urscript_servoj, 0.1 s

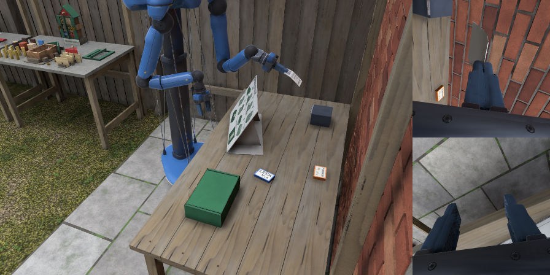R joints -39 -30 131 -8 -91 38, 257 -110 61, 21 0 -98, 0 100 0, 60. L joints -15 5 124 -33 -70 -63, 604 192 316, 87 29 -39, 37 13 92, 0. Torso joints 705. Base. Camera 1482 -1312 1057, -59 58 -57, 72 69 -4
servoj([-0.6874, -0.5293, 2.2871, -0.1377, -1.5941, 0.6710]) # right
rq_move(93) # right
servoj([-0.2618, 0.0954, 2.1592, -0.5704, -1.2144, -1.0950]) # left
rq_move(254) # left
set_torso([0.705])
set_base([0.000, 0.000, 0.0000])

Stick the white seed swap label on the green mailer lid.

servoj([-0.3383, 0.1360, 2.2209, -0.6330, -1.3283, -1.1068]) # left
rq_move(249) # left
set_base([0.000, 0.000, 0.0001])
